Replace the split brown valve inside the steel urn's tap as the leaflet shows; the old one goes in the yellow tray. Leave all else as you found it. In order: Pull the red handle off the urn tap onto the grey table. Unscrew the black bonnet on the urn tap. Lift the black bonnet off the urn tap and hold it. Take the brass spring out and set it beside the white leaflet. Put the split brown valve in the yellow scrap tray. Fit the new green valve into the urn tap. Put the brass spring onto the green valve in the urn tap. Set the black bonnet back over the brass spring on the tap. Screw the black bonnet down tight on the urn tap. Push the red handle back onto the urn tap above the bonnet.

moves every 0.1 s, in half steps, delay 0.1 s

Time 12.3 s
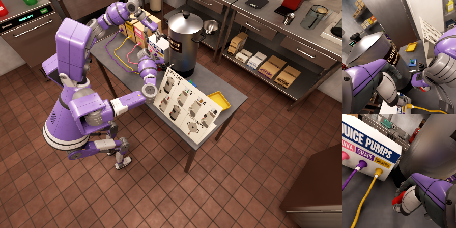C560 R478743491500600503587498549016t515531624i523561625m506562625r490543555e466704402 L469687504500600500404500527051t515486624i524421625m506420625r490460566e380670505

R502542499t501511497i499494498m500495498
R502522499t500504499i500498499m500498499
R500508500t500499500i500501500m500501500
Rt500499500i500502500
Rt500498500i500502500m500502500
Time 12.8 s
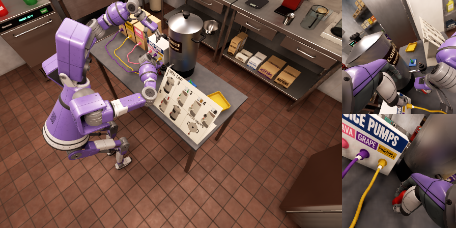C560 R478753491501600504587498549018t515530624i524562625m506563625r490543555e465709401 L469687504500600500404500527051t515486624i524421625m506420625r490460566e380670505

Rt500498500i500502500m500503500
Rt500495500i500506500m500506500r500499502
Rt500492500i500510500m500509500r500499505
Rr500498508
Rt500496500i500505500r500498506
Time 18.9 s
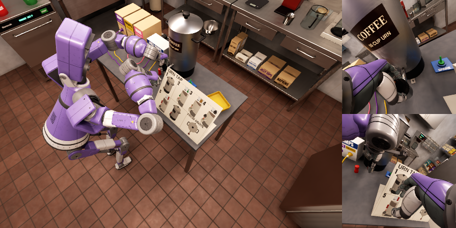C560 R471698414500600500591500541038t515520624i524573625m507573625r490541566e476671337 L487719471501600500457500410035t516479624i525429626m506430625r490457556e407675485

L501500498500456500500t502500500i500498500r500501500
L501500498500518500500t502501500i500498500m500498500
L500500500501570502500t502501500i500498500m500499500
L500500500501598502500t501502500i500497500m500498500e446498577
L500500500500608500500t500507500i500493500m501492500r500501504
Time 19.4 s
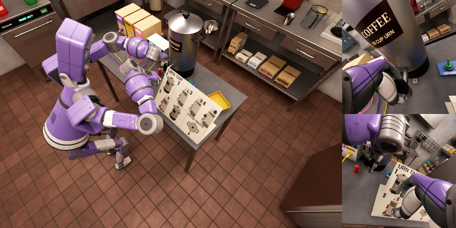C560 R471698414500600500591500541038t515520624i524573625m507573625r490541566e476671336 L488719471500600500454500411041t517482624i525426626m505427625r490458556e410675480

R500500500 L500500500500608500500t498507500m501493500r500501505
L498502501498610501500t498504500i499497500m501496500r500502506e445522559
L498500501498608501500t499500500r500501506
L500498500500608500500r500500505
L502498501500604500500
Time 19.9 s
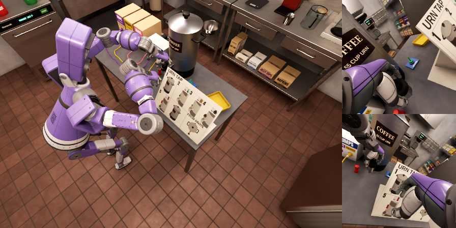C560 R471698414500600500591500541038t515520624i524573625m507573625r490541566e476671336 L487719471500600501401500489052t515488624i524420626m506420625r490460563e395679497

L502500501498602501500
L501500502498600501500r500500501
L500500500499596498500t500496500i500504500m500504500
L500500500499590498500t500495500i500505500m500505500
L501502498500572500500i500505500m500505500
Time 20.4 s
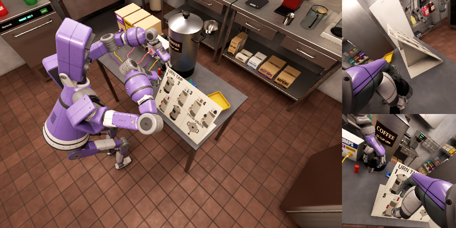C560 R471698414500600500591500541038t515520624i524573625m507573625r490541566e476671336 L488718471500600500429500570048t516485624i524422626m507422625r490460566e400686494

L499500498500542500500t499496500i500506500m500505500
L500500500502514499500t499496500i500506500m500505500
Lt499500500i500506500m500505500
L501500502502490499500t500498499i500502499m500501499
L501500504501462502500t501483497i499508498m500507498r500500498e465504538
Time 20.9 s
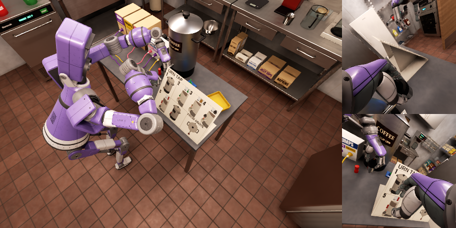C560 R471698414500600500591500541038t515520624i524573625m507573625r490541566e476671336 L488718470500600500449500586040t515483625i524429626m507428626r490460566e408685485

L499500504500434500500t502469492i498514496m499512495r500500497
L499498502500414500500t503464488i498518495m499516494
L500500500499404498500t503466489r500500497e446484548
L500498500499400498500t503466488i497520494m499518493r500500497
L500500500499400498500
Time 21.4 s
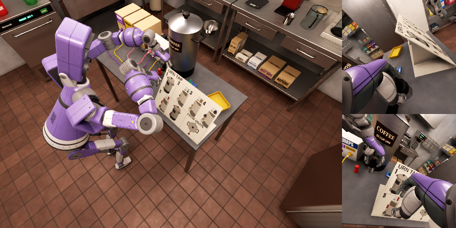C560 R471698414500600500591500541038t515520624i524573625m507573625r490541566e476671336 L488719471500600501407500536035t515479624i525429625m506428625r490460562e396685497

L500500500498398501500r500500497
L500498500498392501500m500518494
L501498502500390500500r500499497
L500500500500390500500
L500500500500390500500
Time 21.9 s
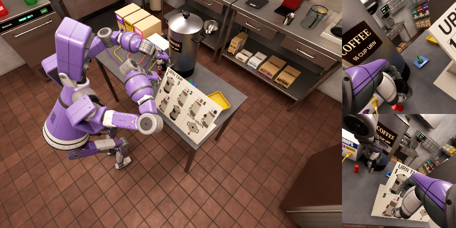C560 R472698414500600500591500541038t515520624i524573625m507573625r490541566e476670336 L488719471500600500416500445035t515479624i523429625m506429625r490459558e398677494

L500500500500390500500t503470491i498517496m500515495r500499499e565486420
L500500500500400500500t501487497i499507498m500506498
L500498500502418499500t501500500i500499500m500499500r500500501
L499500498500472500500t500501500i500499500m500499500r500501501
L499500498500532500500t500501500i500498500m500498500
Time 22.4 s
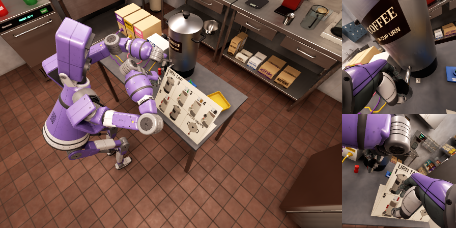C560 R472698414500600500591500541038t515520624i524573625m507573625r490541566e476671336 L488718471500600500486500401038t515481624i524428625m506427625r490458558e413675475

L498500501500580500500t500502500i500498500m500498500e453496573
L500500500500602500500t500504500i500496500m500496500
L500500500500610500500t500506500i500493500m500493500r500501504
L500500500500610500500t500504500i500495500m500495500r500501506e437514569
L498500501500610500500
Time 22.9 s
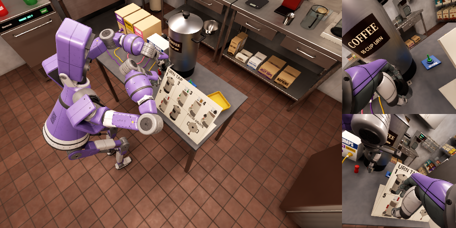C560 R471698414500600500591500541038t515520624i524573625m507573625r490541566e476671336 L488719471500600501421500439049t515486624i524422626m506421625r490460560e403676490

L500498500498610501500m501500500r500500504
L500500500498608501500t500499500
L501500502498604499500r500500502
L502500501498600499500
L502498501499600498500
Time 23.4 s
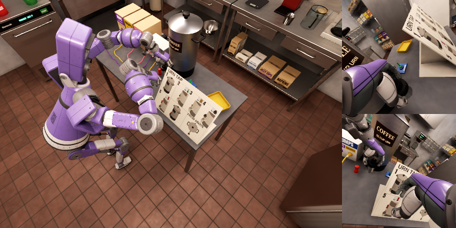C560 R471698414500600500591500541038t515520624i524573625m507573625r490541566e476671336 L487718471499600500404499529051t515486624i524420626m507420625r490460566e395683498

L502500499499596498500t500495500i500505500m500505500
L500502500500586500500
L500500500502564499500t500495500i500505500m500505500
L500498500502534499500t500496500i500506500m500505500
Lt500501500i500506500m500505500
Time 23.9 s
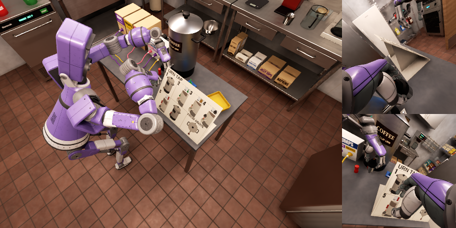C560 R472698414500600500591500541038t515520624i524573625m507573625r490541566e476671337 L488718471500600500448500586041t515482624i524425626m507425625r490460566e406686487

Li500506500m500505500
L501502502500500500500t500494499i500503499m500502499
Lt501480496i499509497m499508497r500499498
L499502502t503468491i498515495m499514494r500500497
L499500502502486499500t502469491i498516496e484496522
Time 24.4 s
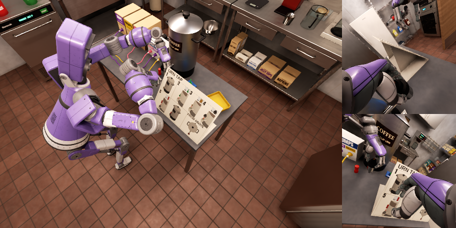C560 R471698414500600500591500541038t515520624i524573625m507573625r490541566e476671336 L488718471500600500450500587036t515480624i524428625m506429625r490460565e408685485

L501500502502456499500t502472492r500500497
L501500502500428500500t502475493m500513496r500500497
L501500502498410501500t502476494i498514497m500512497
L500500500499404498500t502478495i498513497m500511497r500500497
L500500500499400498500
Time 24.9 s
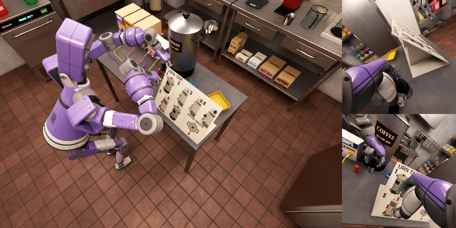C560 R471698414500600500591500541038t515520624i524573625m507573625r490541566e476671336 L488718471499600500413499549035t515480624i524429625m506429625r490460561e398685495

L498500501499398498500t502478495r500499497
L500500500498396501500
L500500500498392501500t502479495r500499498
L499500498500390500500i498512497
L499500498500390500500r500499499
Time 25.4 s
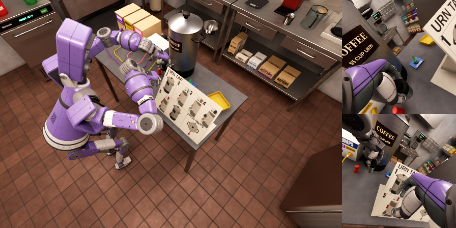C560 R471698414500600500591500541038t515520624i524573625m507573625r490541566e476671337 L488718471500600500409500457036t515480624i524429625m506429625r490459557e397678496

L500500500500390500500e564482428
L499500498500392500500t502484497i498509498m500508498
L499500498501404502500t501494499i500503499m500503499
L499500498501424502500t500501500i500499500m500499500r500501500
L499500498501482502500i500498500m500498500
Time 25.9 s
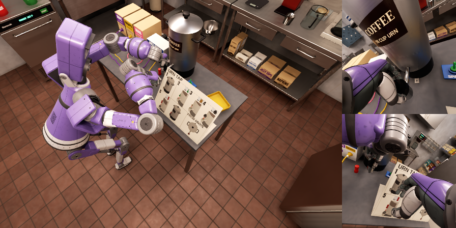C560 R472698414500600500591500541038t515520624i524573625m507573625r490541566e476671337 L488718471501600500479500402037t514481624i524429625m506429625r490458556e411675478

L499500498500542500500t501501500i500498500m500498500e478494538
L500500500500584500500t501502500i500498500m500498500
L500500500500602500500t500505500i500494500m500494500r500500502
L500502500500610500500t500506500i500494500m500494500r500501505e438508577
L499500498498610501500t500503500r500501505
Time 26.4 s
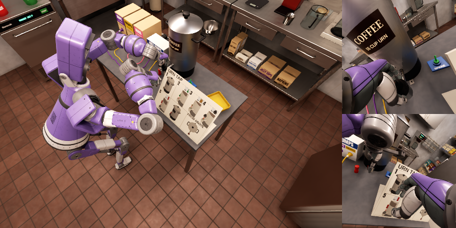C560 R471698414500600500591500541038t515520624i524573625m507573625r490541566e476671336 L488718471500600500433501426046t515485624i524423625m506423626r490459557e406676486

L498500501498612501500r500501506
L498500501500612500500r500500505
L501500502500606500500t500499500i499500500
L502500501498602501500r500500502
L502500501498600499500
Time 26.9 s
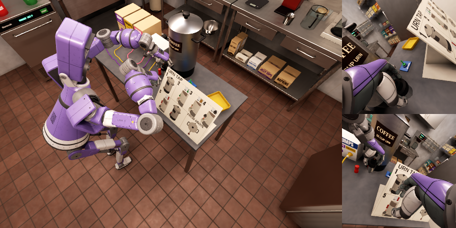C560 R471698414500600500591500541038t515520624i524573625m507573625r490541566e476671336 L487718471499600501401499515051t515487624i524420625m506420625r490460565e394682498

L500500500499600498500t500499500m500501500r500500501
L500500500500594500500t500495500i500505500m500505500
L502500499500586500500
L502500499500560500500t500495500i500505500m500505500
L500500500502526499500t500496500i500505500m500505500
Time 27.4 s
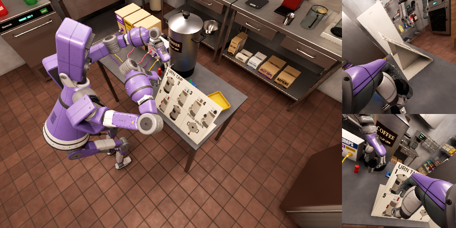C560 R472698414500600500591500541038t515520624i524573625m507573625r490541566e476671336 L488718471500600499445500583043t515483624i523425625m506425625r490460566e405686489

L499500502502506499500t500501500i500505500m500505500
Lt500501500i500504500m500505500
L501502502500480500500t500496499i500501500m500502499e478502525
L501502502500450500500t501486498i500505499m500506498r500500498
L499500502500424500500t502478496i499508498m500508497r500500497
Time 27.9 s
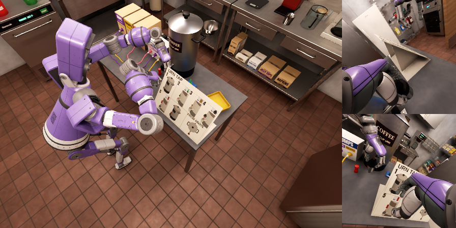C560 R472698414500600500591500541038t515520624i524573625m507573625r490541566e476671336 L488718471500600500442500581039t515483624i524428625m506429625r490460566e406685487

L498500501500408500500t502478495i499510497m500510496
L500500500500400500500t502479495i498512497m500512496r500500497e450476542
Re499498498 L499500498499402498500r500500497
L499498498499398498500e489472505
L499498498499394498500r500500497
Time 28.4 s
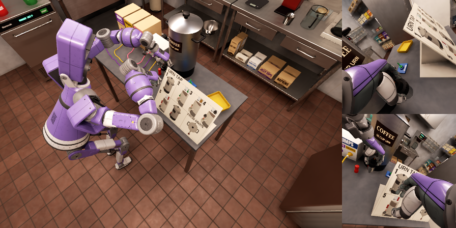C560 R472698414500600500591500541038t515520624i524573625m507573625r490541566e476671337 L488718471500600501401500512036t514480624i523428625m506429625r490460561e394681498

L499500498500390500500
L501500498500390500500t503479495r500499497
L501500498500390500500e557478439
L502498499500388500500
L502498499502392499500t502486498i499508499m500508498
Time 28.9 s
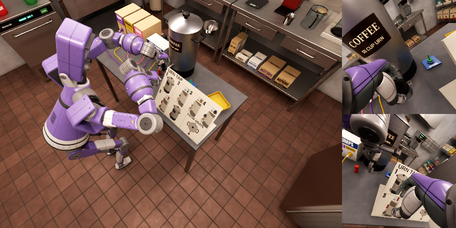C560 R471698414500600500591500541038t515520624i524573625m507573625r490541566e476671336 L487718471500600499435500424036t514480624i523429625m506429625r490459558e403676490

L501500498502402499500t501496500i500501500m500502500
L499500498501432502500t501500500i500499500m500499500r500500501
L499500498501496502500t501501500i500498500m500498500e506494492
L499500498501552502500t501501500i500498500m500498500e470490545
L500500500500588500500t500502500i500497500m500498500
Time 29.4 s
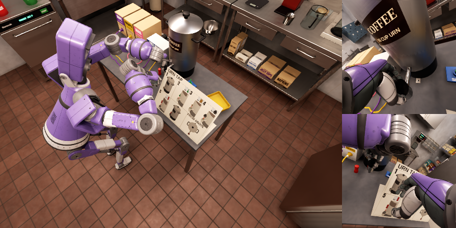C560 R472698414500600500591500541038t515520624i524573625m507573625r490541566e476670336 L488718471500600500476501403040t514482624i523427625m506427626r490459558e413675475

L500500500500604500500t500505500i500494500m500494500r500501502
L500500500500608500500t501504500r500501504e437512575
L500500500498610501500r500501506
L498500501498610501500
L499500502498608501500r500500503e466526533
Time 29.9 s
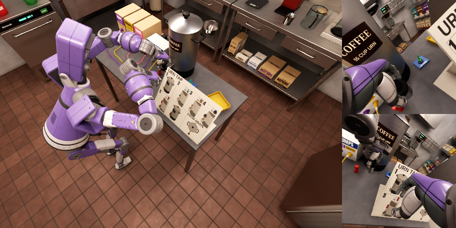C560 R471698414500600500591500541038t515520624i524573625m507573625r490541566e476671336 L488718471500600500408500462050t515486624i523421625m506421626r490460563e399677494

L501500502500606500500r500500502
L502498501499602498500
L502502501498600501500
L502500501498598501500t500498500i500502500m500502500
L500500500500594500500t500495500i500505500m500506500
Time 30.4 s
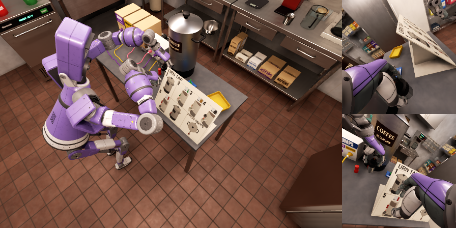C560 R471698414500600500591500541038t515520624i524573625m507573625r490541566e476670336 L488718471500600500414500551051t515487624i523421625m506420626r490460566e396685497

L500500500500584500500t500495500
L499500498500556500500t500495500i500505500m500506500
Lt500496500i500505500m500506500
L501500502502504499500t500501500i500505500m500506500
Li500505500m500501499
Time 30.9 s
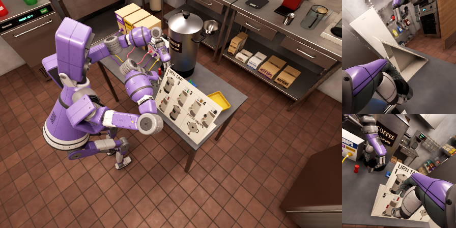C560 R472698414500600500591500541038t515520624i524573625m507573625r490541566e476670336 L488718471500600499450500587039t515482625i524428625m506428626r490460566e408684485

Lt500493499i500502499m500504498
L499502502500496500500t501484497i499506498m500508497r500500497
L499500502502474499500t502477495i499510497m500511496
L499500502500444500500m500512496r500500497e451506559
L499500502500420500500i499511498r500500497
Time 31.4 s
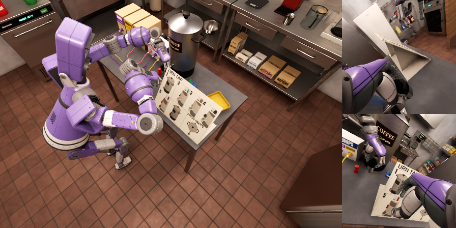C560 R472698414500600500591500541038t515520624i524573625m507573625r490541566e476670336 L488718471500600501440499580036t515480624i524429625m506429625r490460563e406685487

L498498501500406500500r500500497
L500498500499400498500
L498500501499400498500r500500497
L498500501499396498500e496476501
L500500500500396500500
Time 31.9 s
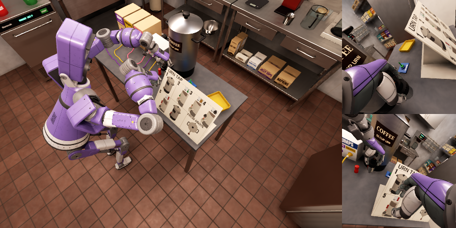C560 R472698414500600500591500541038t515520624i524573625m507573625r490541566e476671336 L488718471500600500400500507036t515480624i525429625m506429625r490460559e394681498

L499500498500392500500r500499498
L499500498500392500500
L499500498500390500500e560476436
L499500498502386499500r500499499
L499500498502394501500t502488498i499506499m500507498
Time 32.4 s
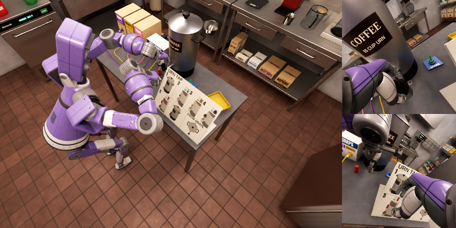C560 R471698414500600500591500541038t515520624i524573625m507573625r490541566e476671336 L488718471501600499439500421036t514480624i525429625m506429625r490459557e403676489

L499500498501408502500t500499500i500501500m500501500r500500501
L499500498501446502500t500501500i500499500m500499500r500501501
L499500498501510502500t500501500i500498500m500498500e496494507
L499500498500562500500t501502500i500498500m500498500
L500500500500594500500t501502500i500497500m500498500
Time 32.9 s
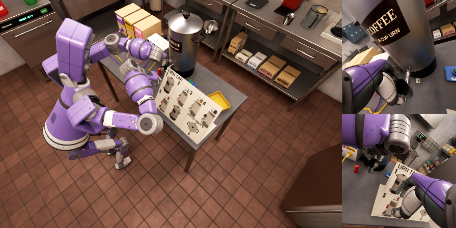C560 R472698414500600500591500541038t515520624i524573625m507573625r490541566e476670336 L488718471500600500474500404040t514482624i525427625m506426626r490459557e413675476

L500500500500606500500t501506500i500493500m500494500r500500503e437504582
L500500500500610500500t501504500i499494500r500501505
L500500500500610500500t500502500r500501506
L500500500500612500500r500500505
L501498502498608501500r500500504e466526531
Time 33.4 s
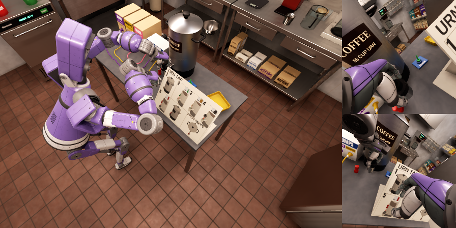C560 R471698414500600500591500541038t515520624i524573625m507573625r490541566e476671336 L488718471500600501406500466051t515487624i524421625m506420626r490460563e398678495

L501498502498602501500
L501500502500602500500
L502502501499602498500
L502500499498598499500t500497500i500503500m500503500
L502500499500592500500t500495500i500505500m500505500
